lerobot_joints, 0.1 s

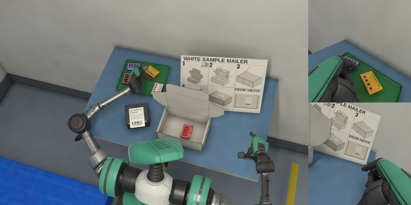R joints 28 58 59 131 90 -101 29, 434 -369 112, 25 33 -91, 97 -5 25, 72, tips 15 -12 123, 15 106 124, 6 44 74, -10 40 66, -21 39 60. L joints 137 54 -94 101 57 -75 121, 735 230 86, 55 -37 -74, -55 -83 0, 63, tips 15 6 124, 15 -100 125, 6 -43 74, -10 -40 66, -22 -40 59. Torso joints 37. Base. Camera -325 -298 1716, 47 23 -85, 29 -95 -10
{"right_j1.pos": 28.1, "right_j2.pos": 57.6, "right_j3.pos": 59.4, "right_j4.pos": 130.8, "right_j5.pos": 90.3, "right_j6.pos": -101.0, "right_j7.pos": 29.1, "right_grip.pos": 75, "right_thumb_x.pos": 15.1, "right_thumb_y.pos": -12.3, "right_thumb_z.pos": 123.0, "right_index_x.pos": 15.4, "right_index_y.pos": 105.5, "right_index_z.pos": 123.8, "right_middle_x.pos": 6.0, "right_middle_y.pos": 43.5, "right_middle_z.pos": 74.3, "right_ring_x.pos": -10.1, "right_ring_y.pos": 40.2, "right_ring_z.pos": 66.5, "right_little_x.pos": -21.0, "right_little_y.pos": 39.1, "right_little_z.pos": 59.9, "left_j1.pos": 136.9, "left_j2.pos": 53.9, "left_j3.pos": -93.9, "left_j4.pos": 100.5, "left_j5.pos": 56.6, "left_j6.pos": -74.5, "left_j7.pos": 120.9, "left_grip.pos": 65, "left_thumb_x.pos": 15.0, "left_thumb_y.pos": 6.2, "left_thumb_z.pos": 124.3, "left_index_x.pos": 15.3, "left_index_y.pos": -99.7, "left_index_z.pos": 125.3, "left_middle_x.pos": 6.3, "left_middle_y.pos": -43.5, "left_middle_z.pos": 74.2, "left_ring_x.pos": -9.8, "left_ring_y.pos": -40.3, "left_ring_z.pos": 66.5, "left_little_x.pos": -21.5, "left_little_y.pos": -39.5, "left_little_z.pos": 59.2, "t1.pos": 36.7, "forward.pos": 0.0, "left.pos": 0.0, "turn_left.pos": 0.0}

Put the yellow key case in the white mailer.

{"right_j1.pos": 28.2, "right_j2.pos": 57.6, "right_j3.pos": 59.4, "right_j4.pos": 130.7, "right_j5.pos": 90.4, "right_j6.pos": -101.0, "right_j7.pos": 29.1, "right_grip.pos": 74, "right_thumb_x.pos": 14.9, "right_thumb_y.pos": -12.0, "right_thumb_z.pos": 123.1, "right_index_x.pos": 15.6, "right_index_y.pos": 105.6, "right_index_z.pos": 124.2, "right_middle_x.pos": 6.0, "right_middle_y.pos": 43.5, "right_middle_z.pos": 74.2, "right_ring_x.pos": -10.1, "right_ring_y.pos": 40.4, "right_ring_z.pos": 66.3, "right_little_x.pos": -20.6, "right_little_y.pos": 38.4, "right_little_z.pos": 60.1, "left_j1.pos": 133.9, "left_j2.pos": 47.5, "left_j3.pos": -95.1, "left_j4.pos": 91.1, "left_j5.pos": 53.0, "left_j6.pos": -72.5, "left_j7.pos": 125.1, "left_grip.pos": 66, "left_thumb_x.pos": 15.0, "left_thumb_y.pos": 6.3, "left_thumb_z.pos": 124.3, "left_index_x.pos": 15.3, "left_index_y.pos": -99.9, "left_index_z.pos": 125.3, "left_middle_x.pos": 6.3, "left_middle_y.pos": -43.5, "left_middle_z.pos": 74.3, "left_ring_x.pos": -9.9, "left_ring_y.pos": -39.6, "left_ring_z.pos": 66.0, "left_little_x.pos": -21.1, "left_little_y.pos": -39.4, "left_little_z.pos": 58.7, "t1.pos": 36.4, "forward.pos": 0.1, "left.pos": 0.2, "turn_left.pos": 0.0}
